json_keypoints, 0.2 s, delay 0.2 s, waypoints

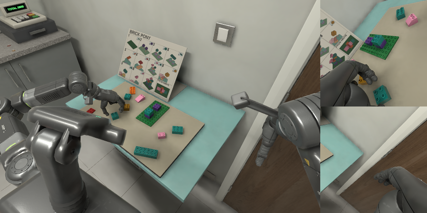R 421 -317 295, 0 0 -100, 100 0 0, 96, tips 15 -12 123, 21 106 124, 4 106 125, -13 107 122, -28 104 102. L 463 285 57, -1 0 -100, -83 55 0, 49, tips 15 -15 124, 23 -79 125, 7 -79 125, -10 -40 66, -21 -40 59. Base. Camera 58 -241 681, 61 39 -69, 53 -85 -1
{"right": {"points": [421.6, -317.0, 415.3, 363.3, -317.0, 295.5, 479.3, -317.0, 295.1], "thumb": [14.9, -12.0, 123.1], "index": [21.1, 105.6, 124.2], "middle": [3.9, 106.3, 125.3], "ring": [-12.5, 106.7, 121.6], "little": [-28.1, 104.4, 102.2]}, "left": {"points": [463.5, 285.3, 176.7, 434.0, 304.0, 56.8, 491.8, 265.9, 56.6], "thumb": [15.1, -14.8, 124.3], "index": [23.4, -78.8, 125.4], "middle": [6.5, -79.2, 125.0], "ring": [-10.0, -40.5, 65.6], "little": [-21.4, -39.6, 58.9]}, "base": [0.0, 0.0, 0.000]}

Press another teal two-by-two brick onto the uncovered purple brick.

{"right": {"points": [421.0, -316.8, 415.5, 362.7, -316.8, 295.6, 478.7, -316.8, 295.4]}, "left": {"points": [463.0, 285.8, 174.3, 433.9, 304.8, 54.4, 491.3, 266.4, 54.2], "thumb": [15.2, -14.5, 124.3], "index": [23.4, -79.0, 125.5], "middle": [6.5, -79.3, 124.9], "ring": [-10.0, -40.2, 64.9], "little": [-21.1, -39.6, 59.0]}, "base": [-0.3, 0.2, 0.000]}
